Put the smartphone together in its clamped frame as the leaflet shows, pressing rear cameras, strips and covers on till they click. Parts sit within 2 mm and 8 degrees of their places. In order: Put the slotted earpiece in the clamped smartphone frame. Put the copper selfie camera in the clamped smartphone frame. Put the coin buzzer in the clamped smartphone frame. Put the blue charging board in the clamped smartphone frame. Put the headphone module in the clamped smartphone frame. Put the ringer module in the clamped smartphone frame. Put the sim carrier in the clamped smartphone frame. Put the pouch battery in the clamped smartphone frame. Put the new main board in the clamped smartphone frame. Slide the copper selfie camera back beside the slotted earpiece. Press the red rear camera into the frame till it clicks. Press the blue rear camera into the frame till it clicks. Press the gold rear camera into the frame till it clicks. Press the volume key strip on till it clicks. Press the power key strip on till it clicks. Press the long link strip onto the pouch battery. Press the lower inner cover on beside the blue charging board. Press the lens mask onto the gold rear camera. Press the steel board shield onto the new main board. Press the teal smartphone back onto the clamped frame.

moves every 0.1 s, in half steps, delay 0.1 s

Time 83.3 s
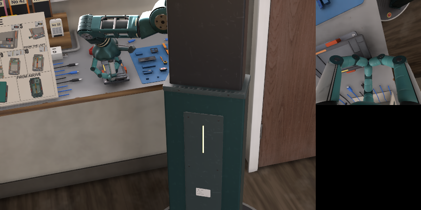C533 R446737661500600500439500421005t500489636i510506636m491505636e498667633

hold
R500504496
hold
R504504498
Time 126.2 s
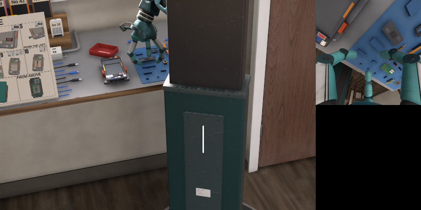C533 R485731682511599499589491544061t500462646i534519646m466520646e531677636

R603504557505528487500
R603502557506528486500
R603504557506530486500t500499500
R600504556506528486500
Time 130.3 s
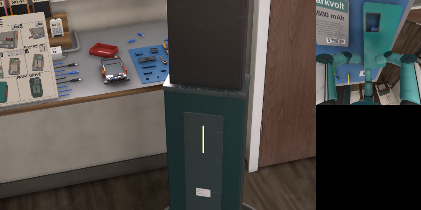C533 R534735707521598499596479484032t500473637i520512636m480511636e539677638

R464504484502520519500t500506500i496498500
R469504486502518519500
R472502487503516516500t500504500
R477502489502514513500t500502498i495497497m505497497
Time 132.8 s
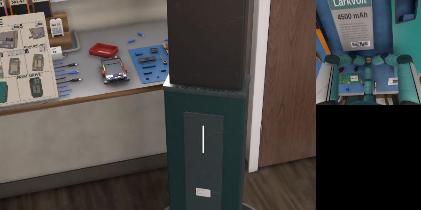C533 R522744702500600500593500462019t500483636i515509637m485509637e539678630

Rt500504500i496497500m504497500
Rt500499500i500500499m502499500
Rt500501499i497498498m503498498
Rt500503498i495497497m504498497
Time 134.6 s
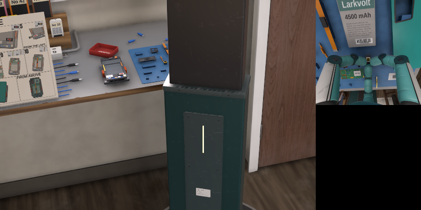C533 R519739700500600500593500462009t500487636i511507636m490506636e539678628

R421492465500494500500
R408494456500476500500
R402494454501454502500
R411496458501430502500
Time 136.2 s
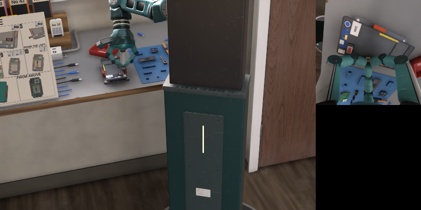C533 R455736680494600505484494598009t500487636i511506636m490506635e508667651

R438498468505406496500m503498498
R456498459505406497500
R465498455505406497500
R472498456505406497500t500502500i497498499m503499499
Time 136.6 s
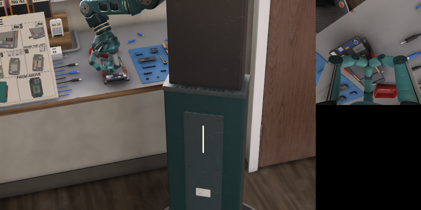C533 R442736672494600504419493559003t500489634i508505634m492504634e486653652

R474498459505406497500t500502499m503498499
R478500464503406496500t500502502i499499503m502499503
R482500471504406494500t500503502i498499502m502499502
R488500479504406494500i497498502m503498502
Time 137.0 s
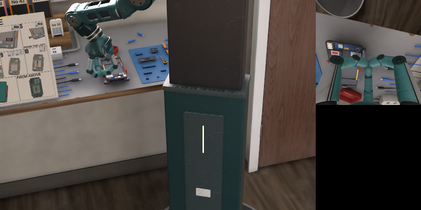C533 R437736664494600502400495493001t500491636i508505636m493504637e480652643

R494500487501406493500t500505500i496498500m503498500
R501500493501430493500t500503498i496498497m504498497
R501500497501468497500t500504497i496497496m505497496
Ri495497496
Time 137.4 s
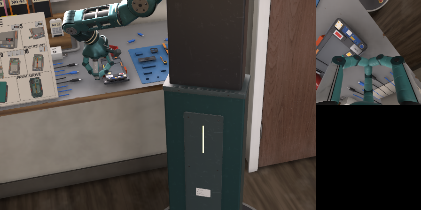C533 R436736662498600501415499447000t500492638i507504637m493504638e483655638

hold
R500500500500500500500
R500496500t500501498i499499498m502499497
R500490500499500498500t500495499i504503499m496502498
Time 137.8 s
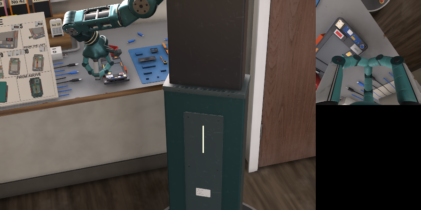C533 R436736663498600501415499447000t500492637i507504637m493504638e483655638

R500486500t500490500i508505500m492505499
R500486500498500496500i508505500m491505500
R500490500t500494500
R500492500
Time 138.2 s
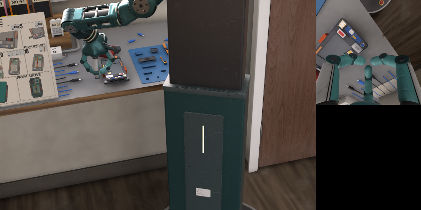C533 R436733662500600500415500447018t500482637i514508636m485509637e482655638

R500494500
R502498499
hold
hold
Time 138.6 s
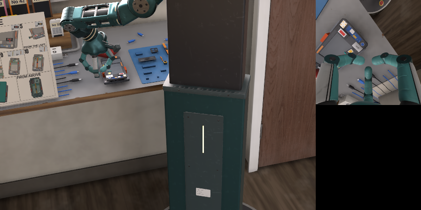C533 R436732662500600500415500447020t500482637i515509636m484509637e482655638

hold
hold
hold
R499498498
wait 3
R512500516t500501500i499500500m501499500
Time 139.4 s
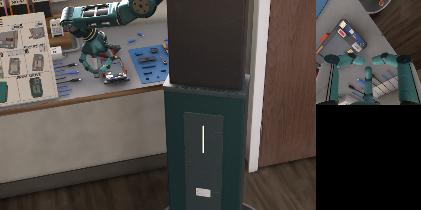C533 R436732662500600500415500447020t500482637i515509636m484509637e482655638

R523500533500498500500t500505497i494497496m506496496
R533500546499496498500t500503500i498499500m502499500
R538500551t500504498i495497497m505497497
R532502543500498500500t500508495i490494493m511494492
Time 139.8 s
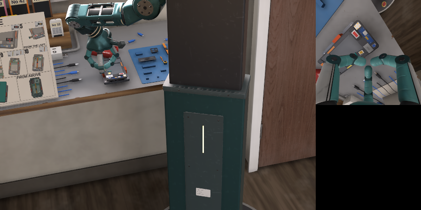C533 R442732671500600499416500446013t500485635i512507635m487507635e488659641

R523504529502498499500t500501500i499499500m502499500
R511504514t500503499i495497498m505497498
Rt500496504i506503505m495503505
hold
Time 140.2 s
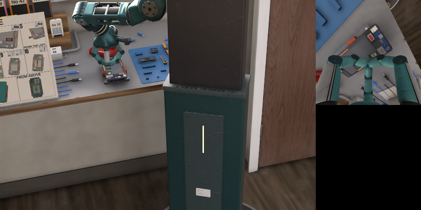C533 R445733675501600500417500445003t500489634i508504633m492504633e490660642

hold
R500506504t500497501i504502502m496502501
R499512507
R498516505499500503500t500498500
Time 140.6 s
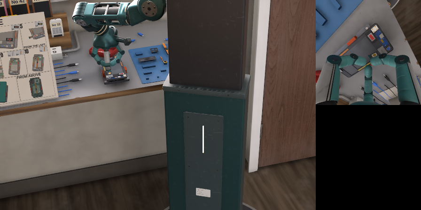C533 R445734675501600500416501445013t500485636i513507636m487507636e490660642

R497516504
R499514503500500500500
R499510503
R500506500
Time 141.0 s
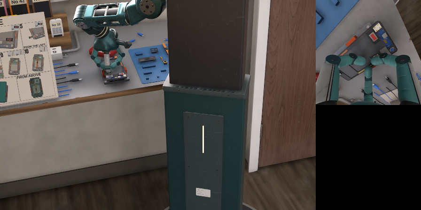C533 R445737676500600500417500445016t500484636i514508637m486508636e488658644

R500504500
hold
R500500504
R501500506500506500500
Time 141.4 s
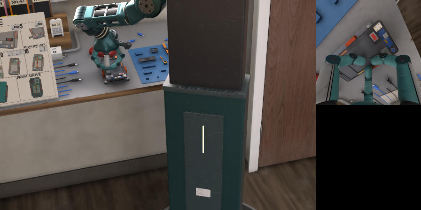C533 R445738676500600500417500445016t500484636i514508637m486508636e488658644

R503500507500512500500
R504500509500520500500
R506500513500528500500
R507500514500534500500
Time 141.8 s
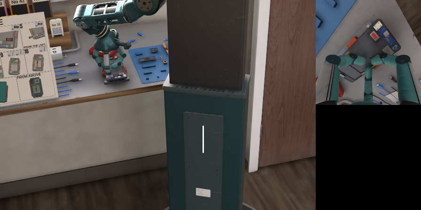C533 R445738678500600500411500454016t500484636i514508637m486508636e487656645

R509500514500536500500
R511500513500538500500
R512500512500538500500
R514500511500538500500
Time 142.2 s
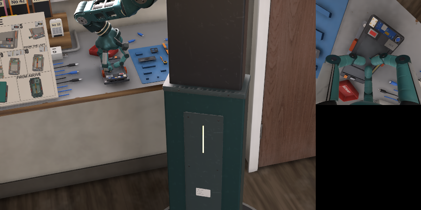C533 R447738681500600500401500483016t500484636i514508636m486508636e484651651

R514500511500536500500i501500500
R511500510500524500500
R508500512
R505500511
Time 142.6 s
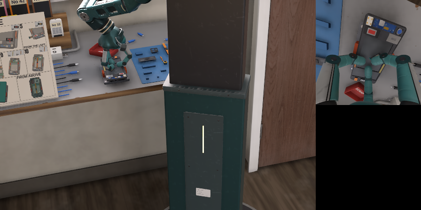C533 R450738683500600500400500501016t500484636i514508636m486508636e484650655

R503500507
hold
hold
R500496500
R499492498500496500500t500498500i502501500m498501500
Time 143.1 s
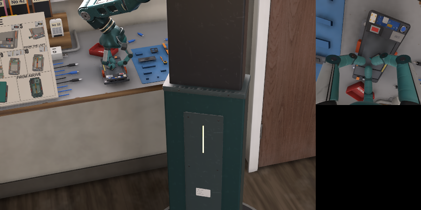C533 R450738684500600500400500500016t500484636i514508636m486508636e484650655

R497484495500476500500
R497478493500450500500t500498500m498501500
R495478489500426500500
R495482489500412500500
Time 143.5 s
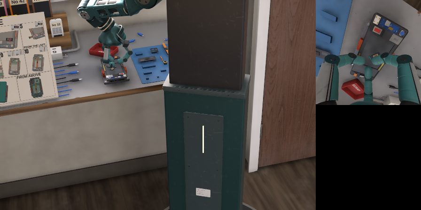C533 R449734683500600500403500476020t500482636i516509636m484509636e489658649

R495486489500408500500
R495488489502414499500
R497490490502432499500
R497492495500450500500
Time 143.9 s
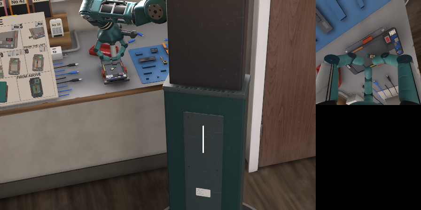C533 R448731681500600500436500423020t500482636i516509636m484509636e498665641

R499496498500474500500
hold
hold
R500514500501496502500
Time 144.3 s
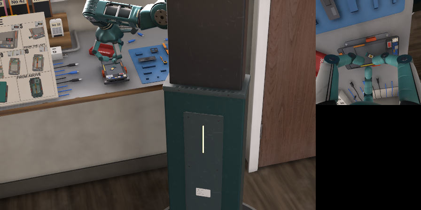C533 R448730681500600500449500414020t500482636i516509636m484509636e500667640

R502528499501492502500
R504534498498492501500
R502530499498494501500
R500522500
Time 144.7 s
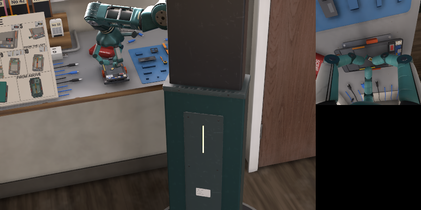C533 R448735680500600500453500412020t500482636i516509636m484509636e500667640

R500514500
R500508500
hold
hold
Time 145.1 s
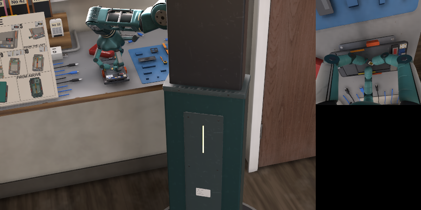C533 R448738680499600500454499411020t500482636i516509636m484509636e500667640

Rt500503500i498499500m502499500
Rt500505500i496498500m504498500
hold
Rt500504500i496498500m504498500
R500502500t500499500i499500500m501500500
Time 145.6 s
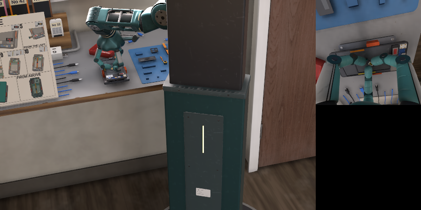C533 R448738680499600500454499411014t500486636i514508636m487508636e500667640

Rt500501499i497498498m503498498
Rt500501498i495497496m505497496
R500500500i496497497
R500496500
R500490500
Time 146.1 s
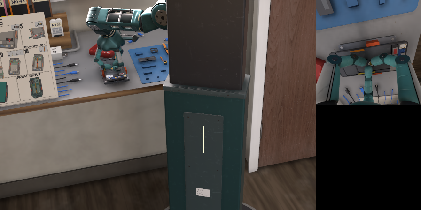C533 R448738680499600500454499411013t500486635i514508636m487508637e500667640

R500486500
R500486500
R500488500
hold
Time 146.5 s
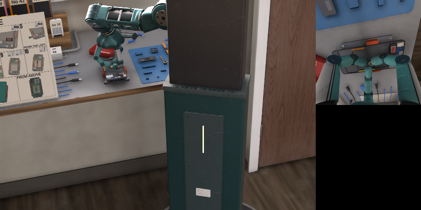C533 R448735680499600500454499411013t500486635i514508636m487508637e501667640

R500498500
Rt500501500
hold
hold
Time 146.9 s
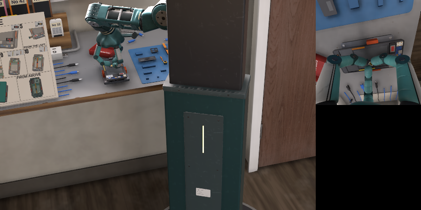C533 R448735680499600500454499411013t500486635i514508636m487508637e501667640

R500506500
R500512500
R500514500
R500512500
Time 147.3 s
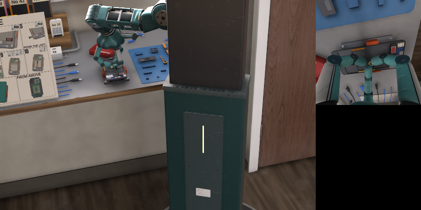C533 R448737680499600500454499411013t500486636i514508636m487508637e500667640

R500508500
R500506500
hold
Ri497498498m503498498
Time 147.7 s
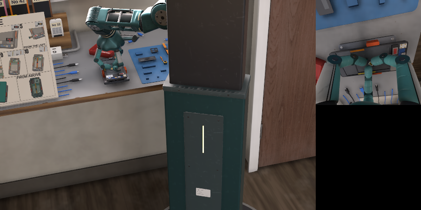C533 R448738680499600500454499411013t500486636i514508636m487508637e500667640

Ri499499499m501499499
Rt500499500i501500500m499500500
Rt500498500i501501500m499501500
Rt500497500i502501500m498501500
Rt500497500i503502500m497502500
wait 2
Ri502501501m498501501
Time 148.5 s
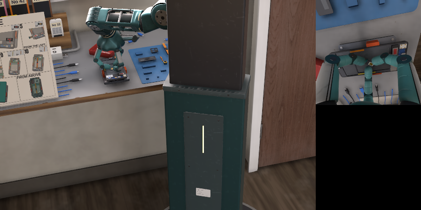C533 R448738680499600500454499411020t500483635i516509636m484509636e500667640

hold
R500502500
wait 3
Rt500504501i497498501m503498501
Rm504498501
Rt500504501i496498501
Rt500504500i496498500m504497500
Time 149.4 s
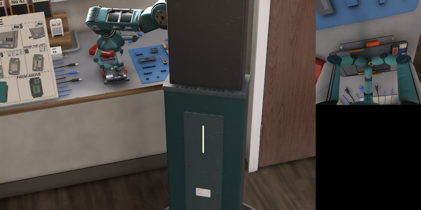C533 R448738680499600500454499411013t500487636i514508636m487508637e500667640

Rt500504500i499500500m501500500
Rt500500499i498499498m502499498
Rt500502498i496497497m504497497
Rm505497497
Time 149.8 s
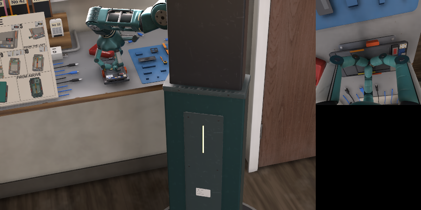C533 R448738680499600500454499411009t500489635i512507635m488507636e500667640

R501500502
R501496502
R500490500
R500486500
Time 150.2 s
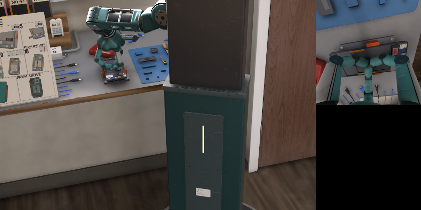C533 R448738681499600500454499411008t500490635i512507636m489506636e500667640

R500486500
R500488500
R500490500
hold
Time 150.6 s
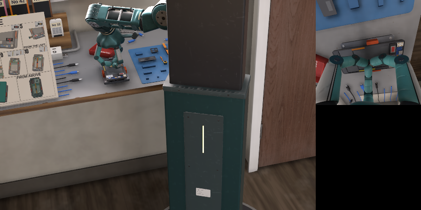C533 R448735680499600500454499411008t500490635i512507636m489506636e501667640

hold
hold
R500498500500530500500
R500496500500560500500
R498498501500582500500
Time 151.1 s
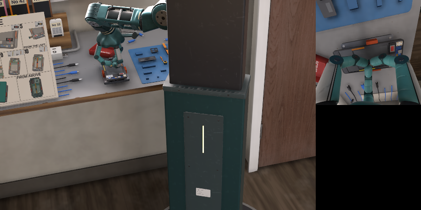C533 R448735680499600500442499418008t500490635i512507636m489506636e498665641

R498500501499594498500
R498500501500600500500
R497498504501600502500
R497500504499598503500i495497497
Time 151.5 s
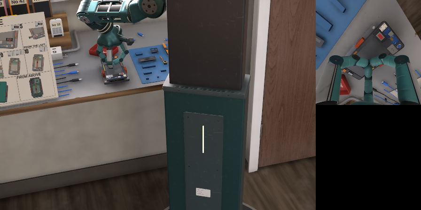C533 R448735680499600501404499473008t500490635i512507636m489506636e488656649

R497498504498598505500
R498500501498600505500t500501500
R497500499497600504500
R497500493496600500500
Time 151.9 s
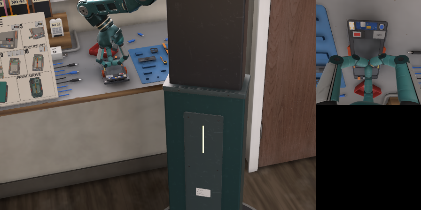C533 R447735681496600502410496543008t500490635i512507636m489507636e486651657

R495500489495598498500
R496502487495598498500
R495500485497598499500
R494500483497600499500
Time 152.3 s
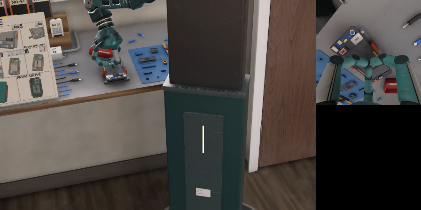C533 R446735678499600501461499592008t500490635i512507636m489507636e492655658

R492500484497600499500
R492502484498600501500
R492502484498598501500
R492502484498598501500
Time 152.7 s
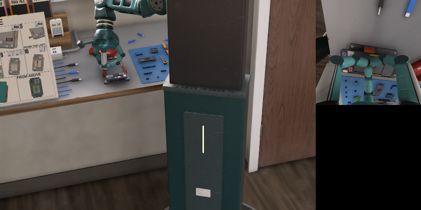C533 R444735675500600500523500597008t500490635i512507636m489507636e500662653

R490502485500600500500
R489502481500600500500
R487500477501596502500
R478502464501574502500
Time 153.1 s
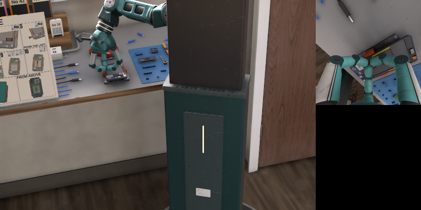C533 R442735672501600499582500558008t500490635i512507636m489507636e510670645

R470504452501546502500
R472508460500522500500
R483512473500508500500
R492508488
